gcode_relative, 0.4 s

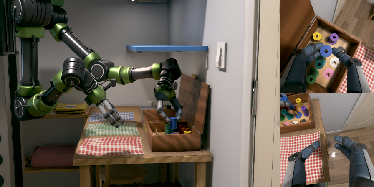R 394 -360 144, 61 -4 -79, -8 -100 -1, 38, tips 0 -29 146, 12 27 146, -12 27 147. L 617 -204 108, 21 -48 -85, -91 -41 0, 21, tips 0 18 145, 12 -18 147, -12 -21 147. Base. Camera 383 -1587 410, 7 99 -14, 100 -8 -1

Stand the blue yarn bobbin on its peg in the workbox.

T2 G91 G1 X0.0 Y0.0 Z0.0 A0.0 B0.0 C0.0 S5.6
T2 M100 (thumb) 0.0 1.2 0.8
T2 M100 (middle) 0.0 1.1 -0.6
